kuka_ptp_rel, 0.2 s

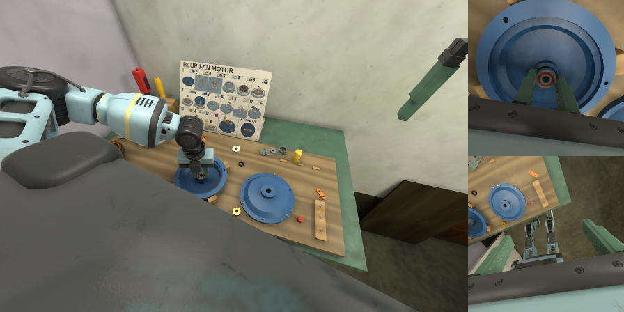R joints 121 32 -70 98 -68 116 -106, 405 -150 432, 0 0 -100, 0 -100 0, 110. L joints 105 62 -118 121 76 -68 90, 364 303 52, 0 1 -100, 48 -88 -1, 31. Torso joints 493. Base. Camera 114 35 573, 57 30 -77, 46 -89 0

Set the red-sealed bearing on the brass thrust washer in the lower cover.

L: PTP_REL {A1 -0.74, A2 -0.29, A3 -0.11, A4 -0.51, A5 -0.55, A6 0.58, A7 0.05}
L: GRIP(27.0)
